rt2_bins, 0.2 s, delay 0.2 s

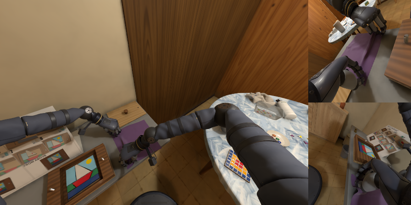R 315 133 17, -10 15 -98, -25 95 17, 7, tips 14 36 124, 24 58 125, 6 58 125, -10 40 66, -22 39 60. L 481 253 14, 0 -1 -100, 1 100 -1, 6, tips 15 -37 124, 23 -58 125, 6 -58 125, -10 -40 65, -21 -39 59. Base. Camera 132 -1 616, 73 0 -68, -1 -100 0

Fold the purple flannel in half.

0 128 128 137 128 128 128 125 128 110 126 128 138 128 128 141 128 128 128 128 128 128 128 127 128 135 128 128 128 178 128 139 129 129 116 129 128 116 129 128 128 129 128 128 128 128 128 128
